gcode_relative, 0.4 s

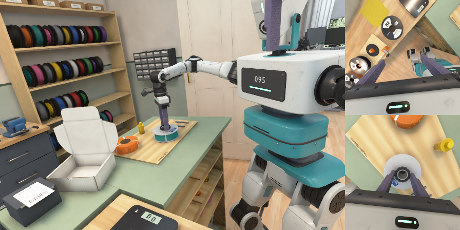R 404 -394 935, 0 0 -100, -4 -100 0, 57. L 326 295 1307, 0 0 -100, 0 -100 0, 128. Base. Camera 649 545 1330, -28 -90 -33, -93 34 -12

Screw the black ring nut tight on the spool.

T1 G91 G1 X0.3 Y0.2 Z-0.3 A0.0 B0.0 C-51.5 S47.8
